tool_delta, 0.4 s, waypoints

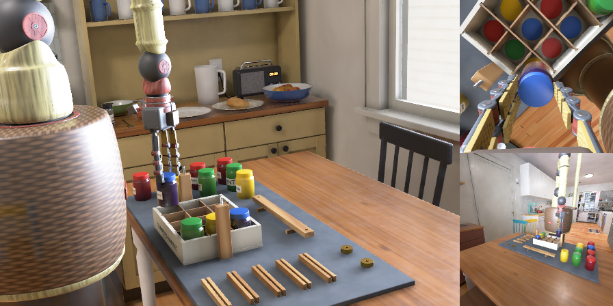R -199 428 1417, 0 100 0, -39 0 -92, 48. Camera 608, -2 26 96, 100 7 0

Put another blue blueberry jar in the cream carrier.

R588583510499500500496
